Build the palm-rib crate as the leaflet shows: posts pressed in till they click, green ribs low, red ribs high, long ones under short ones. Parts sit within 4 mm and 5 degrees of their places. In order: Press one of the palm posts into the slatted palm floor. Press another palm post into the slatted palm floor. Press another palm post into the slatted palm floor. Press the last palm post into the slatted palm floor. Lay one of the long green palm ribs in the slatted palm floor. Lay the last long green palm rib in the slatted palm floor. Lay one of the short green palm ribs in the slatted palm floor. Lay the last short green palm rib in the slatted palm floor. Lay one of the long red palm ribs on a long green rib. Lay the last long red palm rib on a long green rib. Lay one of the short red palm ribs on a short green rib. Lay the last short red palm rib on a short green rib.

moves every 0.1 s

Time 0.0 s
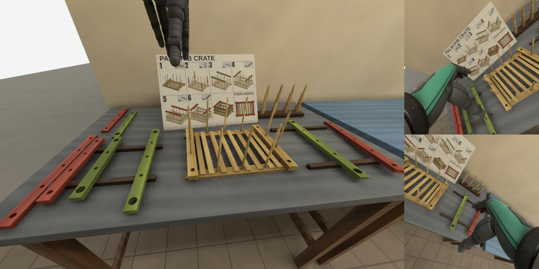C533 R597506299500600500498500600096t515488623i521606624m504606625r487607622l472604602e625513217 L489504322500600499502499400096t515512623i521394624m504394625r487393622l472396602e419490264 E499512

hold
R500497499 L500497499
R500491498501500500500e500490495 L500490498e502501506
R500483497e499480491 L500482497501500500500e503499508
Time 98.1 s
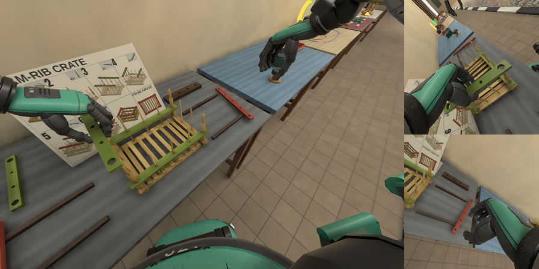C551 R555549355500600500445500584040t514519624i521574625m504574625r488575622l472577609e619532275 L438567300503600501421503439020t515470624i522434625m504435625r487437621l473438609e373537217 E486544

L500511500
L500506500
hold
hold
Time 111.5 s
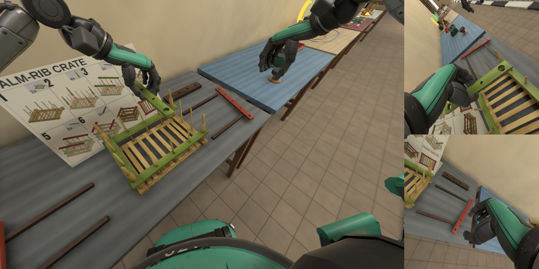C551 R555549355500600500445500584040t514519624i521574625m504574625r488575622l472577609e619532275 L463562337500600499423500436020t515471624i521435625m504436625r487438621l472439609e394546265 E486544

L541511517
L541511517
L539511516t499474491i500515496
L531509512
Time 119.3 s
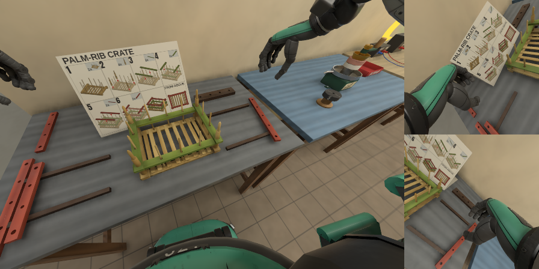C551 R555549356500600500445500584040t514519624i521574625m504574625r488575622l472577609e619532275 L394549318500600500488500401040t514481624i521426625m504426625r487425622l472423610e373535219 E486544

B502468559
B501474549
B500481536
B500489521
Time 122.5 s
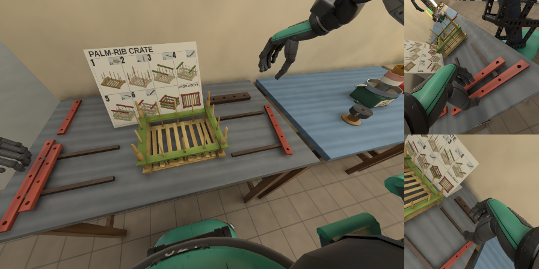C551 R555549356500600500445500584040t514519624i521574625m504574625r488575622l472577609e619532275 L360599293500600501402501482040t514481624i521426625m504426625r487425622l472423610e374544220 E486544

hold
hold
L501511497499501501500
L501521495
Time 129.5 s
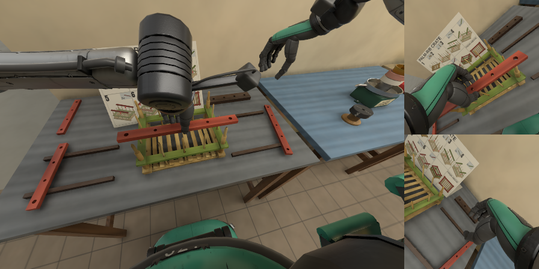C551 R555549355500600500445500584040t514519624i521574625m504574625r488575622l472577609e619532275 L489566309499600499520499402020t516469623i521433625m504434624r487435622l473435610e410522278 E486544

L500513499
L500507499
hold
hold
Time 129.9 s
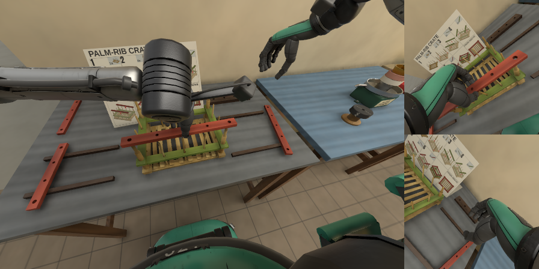C551 R555549355500600500445500584040t514519624i521574625m504574625r488575622l472577609e619532275 L489569309500600499520499402020t516469623i520433625m504434625r487435622l473435610e409525278 E486544

hold
hold
L498503500
L497507500500501499500
L497510500
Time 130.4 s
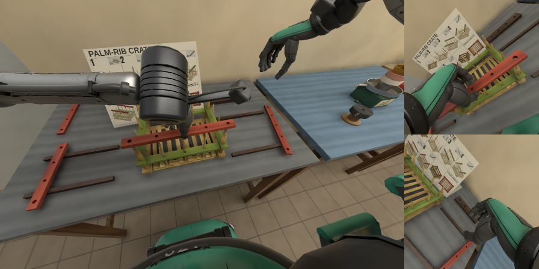C551 R555549355500600500445500584040t514519624i521574625m504574625r488575622l472577609e619532275 L489571309501600499519499402020t516469623i520433625m504434625r487435622l473435610e408526278 E486544

L499510500
L500511500
L500511500
L500507500
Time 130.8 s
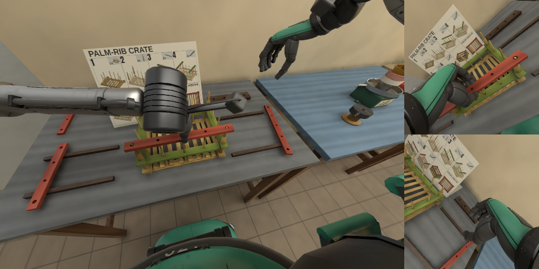C551 R555549355500600500445500584040t514519624i521574625m504574625r488575622l472577609e619532275 L488576309501600499519499402020t516469623i520433625m504434625r487434622l473435610e407528277 E486544

hold
hold
hold
L500507500t500477491m500507497r501502500
L500515500
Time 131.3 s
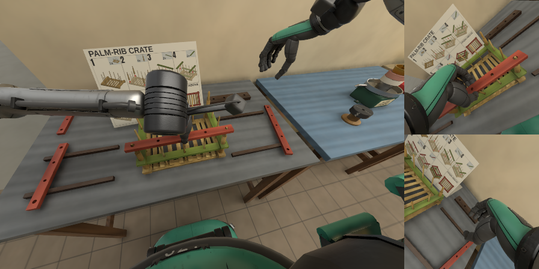C551 R555549355500600500445500584040t514519624i521574625m504574625r488575622l472577609e619532275 L488577309501600499519499402020t516469623i520433625m504434625r487434622l473435610e407529278 E486544

L500517500
L500514500
L499510499
L500505499
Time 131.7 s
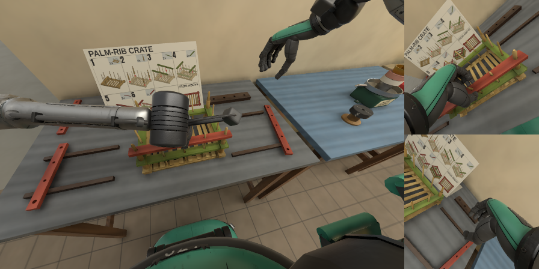C551 R555549355500600500445500584040t514519624i521574625m504574625r488575622l472577609e619532275 L489583309501600499519499402020t515469623i520433625m504434624r488434622l473435610e407532278 E486544

hold
L500504500
hold
hold
R505505500500496500500 L499503499t501482494i500511497m500505499
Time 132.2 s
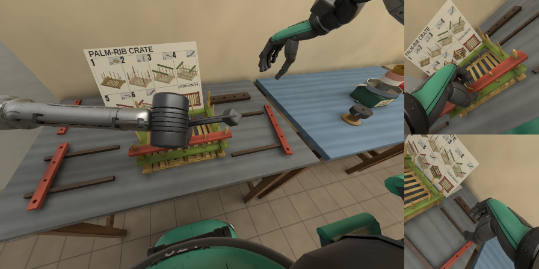C551 R555549356500600500445500584040t514519624i521574625m504574625r488575622l472577609e619532275 L489583309501600500519500402020t515469623i520434625m504434624r488434622l473435610e407532278 E486544

R510511500500492500500 Lt500494498i500504499m500502499r500501500
R516518500500488501500 L500502500t500501500i500499500m500499500r500499500
R520522500499485501500 L499500500t500501500i500499500m500499500r500498500l500498500
R523525500499484501500 L497490499t500501500i500498500m500498500r500498500l500497500e497492498
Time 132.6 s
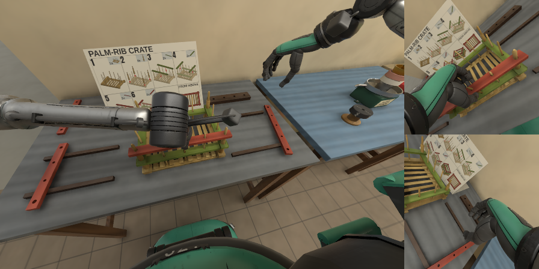C551 R562557355499600499430500571040t514519624i521574625m504574625r488575622l472577609e621532271 L488583309501600499519499402024t515471623i520432625m504433624r488433622l473434610e407532278 E486544

R523525500499483501500 L493479500500501500500t500502500i500498500m500498500r500497500l500496500e493487495
R523526499500482500500 L481475501500502500500t500507500i500495500m500494500r500493500l500493500e481487486
R523526499500482500500 L469478502500503500500t500508501m500495501r500492499l500490500
R523526499499482500500 L461482503500504500500m500496501r500495499
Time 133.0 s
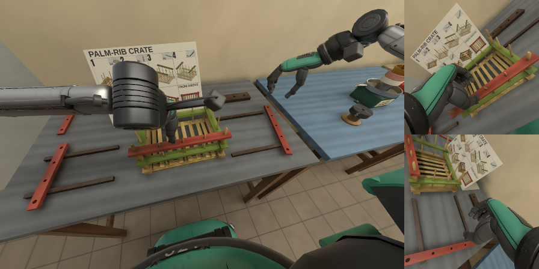C551 R571569355498600498414500551040t514519624i521574625m504574625r488575622l472577609e622532268 L479574310501600499516499401036t515478624i520427625m504427625r488426622l473425610e400528272 E486544

R523526499499482500500 L458486503500504500500t500504501
R523526500499482500500 L457487504500504501500l500499499
R523526500499482500500 L457487504500504501500
R523527499499482500500 L458488504500504500500i501499500e474497459
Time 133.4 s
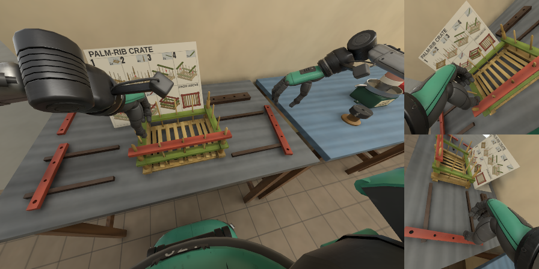C551 R581580355499600496404500526040t514519624i521574625m504574625r488575622l472577609e621535271 L461568311501600499510499400040t515481625i520426625m504426625r488425621l473423609e385527256 E486544

R523527499499483500500 L458488503500504500500
R519527500499483500500 L457488503500503500500
R513527500499485500500 L457487503500503500500
R507524500500488500500 L457488504500504501500
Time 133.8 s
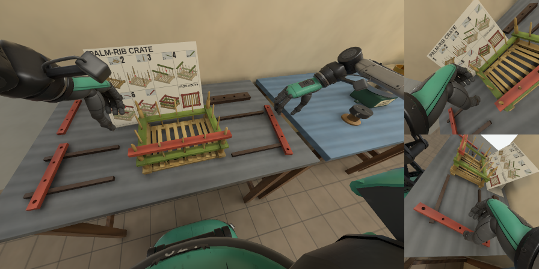C551 R588591355499600495400499504040t514519624i521574625m504574625r488575622l472577609e617539277 L443563313501600499504499400040t515481625i521426625m504426625r488425621l473423609e377527238 E486544

R503518500500492499500 L458488504500504501500
R501511499500496499500 L458487503500504500500
R500506499500498500500 L458487503500504500500
R500502500500499500500 L457488503500503501500
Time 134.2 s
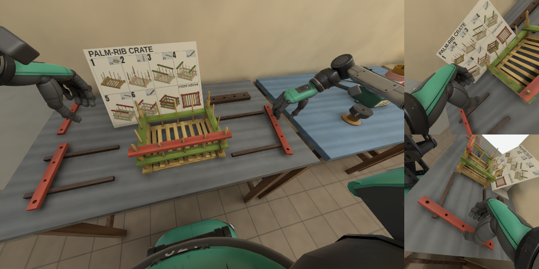C551 R589596355499600495400499497040t514519624i521574625m504574625r488575622l472577609e616541279 L425558314500600499498499400040t515481625i521426625m504426625r488425621l473423609e374528225 E486544

L457488503500503501500
L458488503500504500500
R500500500 L458488503500504500500
L458488503501504500500
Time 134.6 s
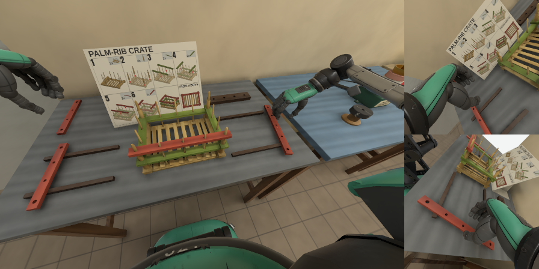C551 R589596355500600495400500497040t514519624i521574625m504574625r488575622l472577609e616541280 L407553316500600499493500400040t515481625i521426625m504426625r488425621l473423609e373529218 E486544

L460488503501504500500
L467490503500503501500
L476493503500502501500
L487496502
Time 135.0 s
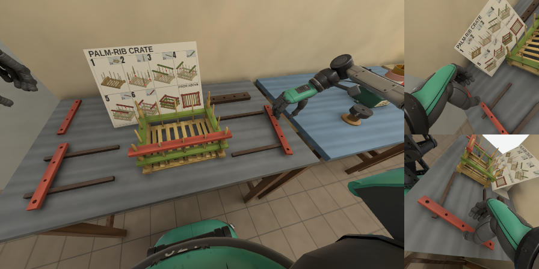C551 R589596355500600495400500497040t514519624i521574625m504574625r488575622l472577609e616541280 L394549317500600500489500401040t515481625i521426625m504426625r488425621l473423609e373529216 E486544

hold
L500499499
hold
hold
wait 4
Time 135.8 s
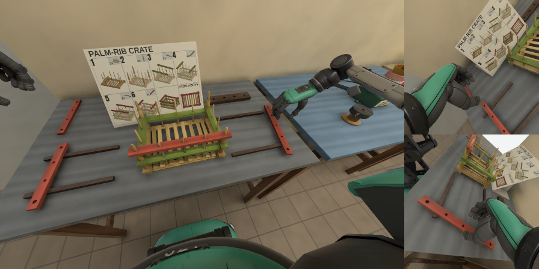C551 R589596355500600495400500497040t514519624i521574625m504574625r488575622l472577609e616541280 L394549317500600500489500401040t515481625i521426625m504426625r488425621l473423609e373529215 E486544

R498509500
R496518500
R495525500
R496526500501499500500
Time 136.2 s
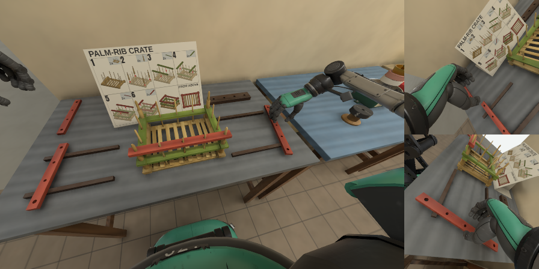C551 R588602355500600495400499497040t514519624i521574625m504574625r488575622l472577609e615543280 L394549317500600500489500401040t515481625i521426625m504426625r488425621l473423609e373529215 E486544

R498524500
R500519500
R500510500
R500503500
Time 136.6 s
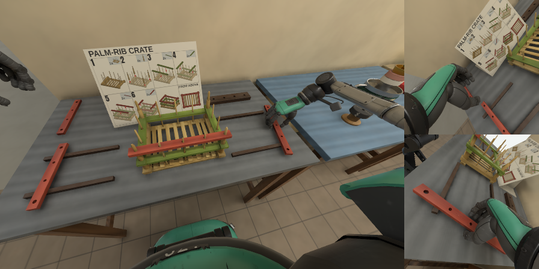C551 R587611355500600495400499496040t514519624i521574625m504574625r488575622l472577609e614546281 L394549317500600500489500401040t515481625i521426625m504426625r488425621l473423609e373529215 E486544

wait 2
Rt501506500i500494500m500495500r500494500l500495500
Rt501512500i500489500m500490500r500488500l500490500
Rt500512500i500489500m500489500r500488500l500489500
Rt500503499i500498499m500500501r500495500l501494500
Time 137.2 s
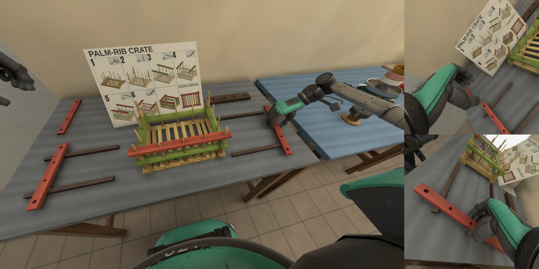C551 R587611355500600495400499497023t515527625i521566626m504566625r488565622l472568610e614546281 L394549317500600500489500401040t515481625i521426625m504426625r488425621l473423609e373529215 E486544

Rt501511497i499495498m500500499r500498500l501497500
Rt502522493i499489496m500497498r500497499
Rt503526491i499486496m500494498r500495498
Rt502524491i500485495m500495498
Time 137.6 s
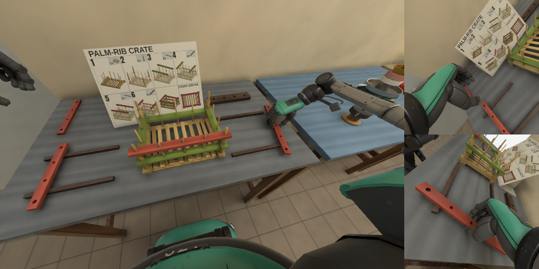C551 R587611355500600495400500497021t516530624i521566625m504566625r487564622l473565610e614546281 L394549317500600500489500401040t515481625i521426625m504426625r488425621l473423609e373529215 E486544

Rt502525491i500483495m500493498l500498500
hold
Rt501525491
hold
hold
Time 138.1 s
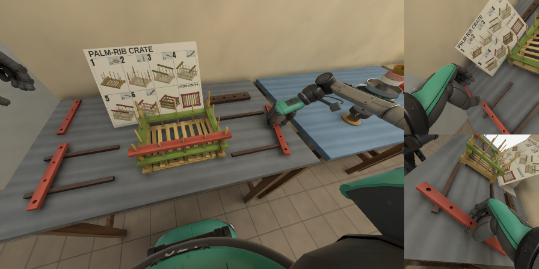C551 R587611355500600495400499497020t516530624i521566625m504565625r487563622l473563609e614546281 L394549317500600500489500401040t515481625i521426625m504426625r488425621l473423609e373529215 E486544

R500488500
R500474500e504488497
R500460500
R499452499
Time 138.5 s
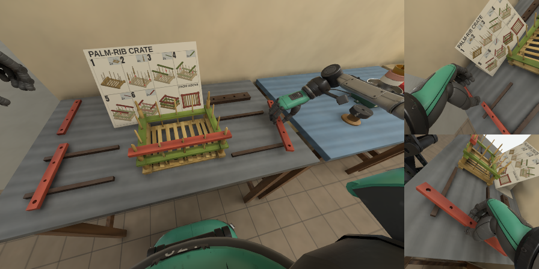C551 R587604355500600496400500497020t516530624i521566625m504565625r487563621l473563609e615542280 L394549317500600500489500401040t515481625i521426625m504426625r488425621l473423609e373528215 E486544

R498447500500501500500
R496446500500502500500
R487449500500504500500
R475454500500508500500t500525490m501495498
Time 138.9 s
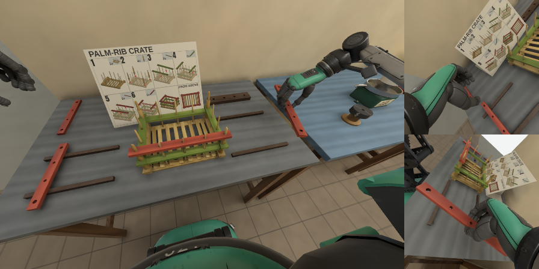C551 R584579355500600496400500500020t516530624i521566625m504565625r487563621l473563609e616538279 L394549317500600500489500401040t515481625i521426625m504426625r488425621l473423609e373529215 E486544

R462466501500512500500
R452478501500515501500
R447488500500517501500
R446493500501518501500
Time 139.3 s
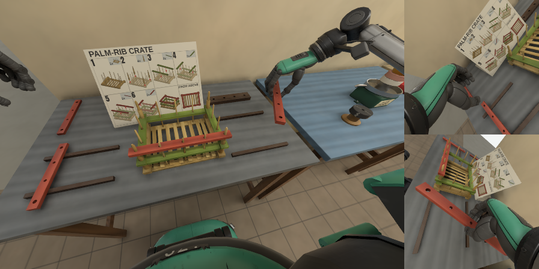C551 R569569355499600496401500517020t516530624i521566625m504565625r487563622l473563609e617536278 L394549317500600500489500401040t515481625i521426625m504426625r488425621l473423609e373529215 E486544

R445495500501518501500e498498504
R444496500501518500500
R444496500501518500500
R444496500501518501500
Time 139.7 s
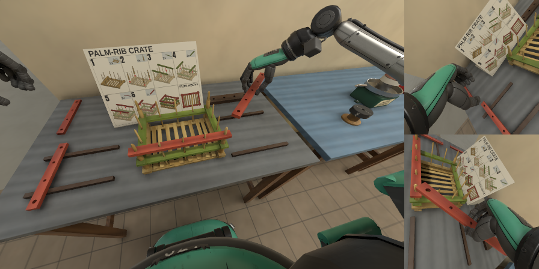C551 R543566355499600498411500545020t516530624i521566625m504565625r487563622l473563609e615536282 L394549317500600500489500401040t515481625i521426625m504426625r488425621l473423609e373528215 E486544

R444495500501517501500
R444495500501517500500
R444495500500518500500
R445495500500518500500e469498530
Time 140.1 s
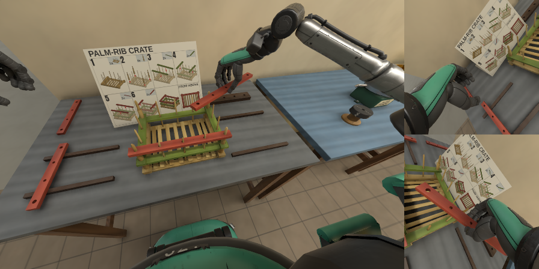C551 R519564356498600499425499566020t516530624i521566625m504565625r487563622l473563609e605538293 L394549317500600500489500401040t515481625i521426625m504426625r488425621l473423609e373529215 E486544

R445496499501518500500
R445495500501518500500
R445495500501518500500
R445495500501518500500
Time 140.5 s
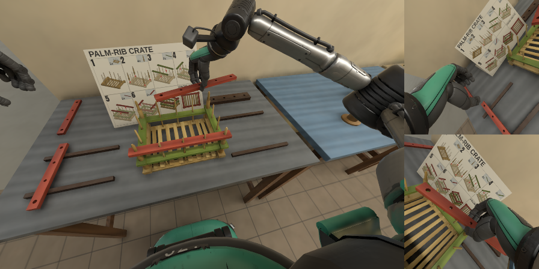C551 R499563356498600500442499581020t516530624i521566625m504565625r487563622l473563609e588537306 L394549317500600500489500401040t515481625i521426625m504426625r488425621l473423609e373529215 E486544

R448501500501517500500e449494521
R455506500501515500500
R472511500501509500500
R488515499500504500500t499525491m500494498r501496499
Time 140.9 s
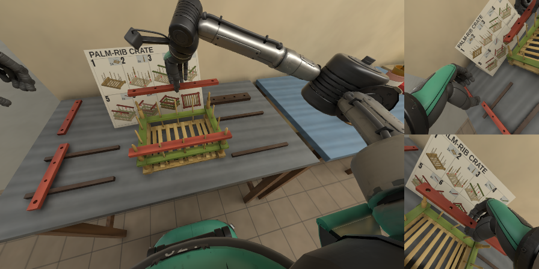C551 R478564356499600501462498592020t516530624i521566625m504565625r487563621l473563609e569536313 L394549317500600500489500401040t515481625i521426625m504426625r488425621l473423609e373529215 E486544

R498513500
R500507500
hold
hold
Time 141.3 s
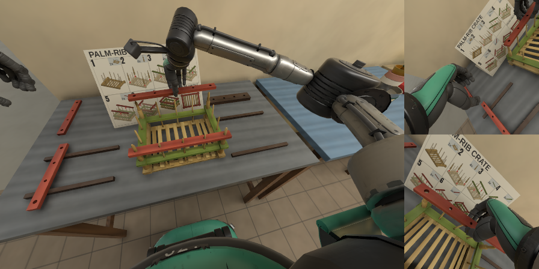C551 R476569356499600501464499593021t515530624i521565625m504565625r488564622l473563609e568538313 L394549317500600500489500401040t515481625i521426625m504426625r488425621l473423609e373529215 E486544

R500500499
hold
hold
hold
R498501499499503499500
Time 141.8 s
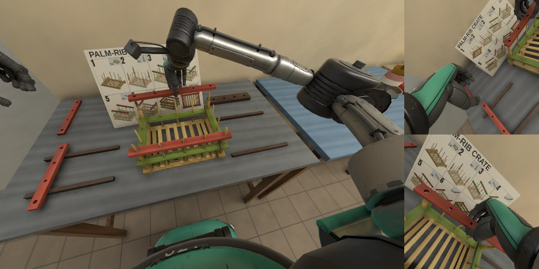C551 R476569356499600501464499593021t514530624i521565625m504565625r488564622l473563609e569538313 L394549317500600500489500401040t515481625i521426625m504426625r488425621l473423609e373529215 E486544

R495504499499506499500
R496508499
R499511499
R500512499t502526490
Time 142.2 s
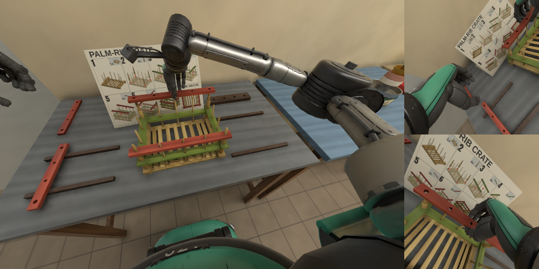C551 R475572355500600500469500595021t514530624i521565625m504565625r488564622l473563609e566539313 L394549317500600500489500401040t515481625i521426625m504426625r488425621l473423609e373529215 E486544

R500510500
R500506500
hold
hold
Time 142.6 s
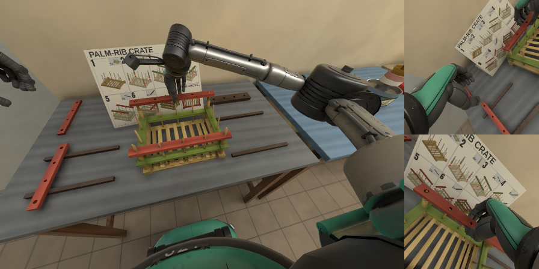C551 R475575355500600500469500595021t515530624i521565625m504565625r488564622l473563609e566540313 L394549317500600500489500401040t515481625i521426625m504426625r488425621l473423609e373529215 E486544

hold
R501507500
R501515500
R500518500
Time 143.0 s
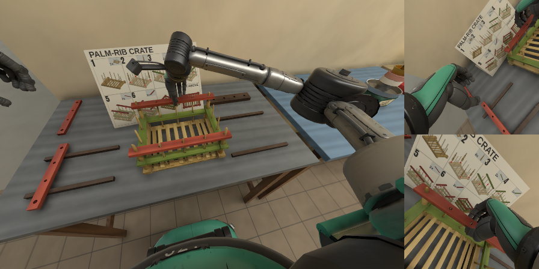C551 R475578355500600500469500595020t515530624i521565625m504565625r488564622l473563609e567542313 L394549317500600500489500401040t515481625i521426625m504426625r488425621l473423609e373529215 E486544

R500514500e501503500
R500510499
R500505499
hold
